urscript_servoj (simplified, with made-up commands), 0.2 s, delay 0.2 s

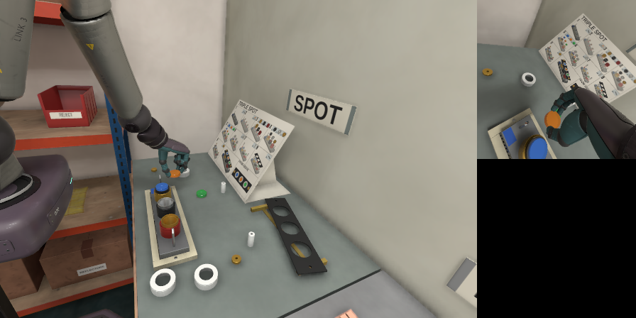R joints 15 31 43 134 37 -21 -52, 410 185 109, 3 2 -100, 87 48 3, 29, tips 15 24 124, 24 68 125, 6 68 125, -10 42 56, -22 41 51. Torso joints 701. Base. Camera 320 -479 472, 40 81 -43, 91 -40 7
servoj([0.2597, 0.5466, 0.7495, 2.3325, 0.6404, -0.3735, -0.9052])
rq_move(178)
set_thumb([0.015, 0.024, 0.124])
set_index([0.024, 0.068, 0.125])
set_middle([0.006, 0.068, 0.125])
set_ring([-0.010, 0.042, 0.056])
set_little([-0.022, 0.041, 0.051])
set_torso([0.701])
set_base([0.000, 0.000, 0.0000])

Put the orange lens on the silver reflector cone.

servoj([0.7860, 0.5510, 0.9336, 2.5164, 0.2497, -0.3359, -0.8407])
rq_move(217)
set_thumb([0.016, 0.038, 0.121])
set_index([0.023, 0.062, 0.124])
set_middle([0.006, 0.060, 0.122])
set_ring([-0.011, 0.043, 0.056])
set_little([-0.021, 0.041, 0.050])
set_base([0.000, 0.000, 0.0001])
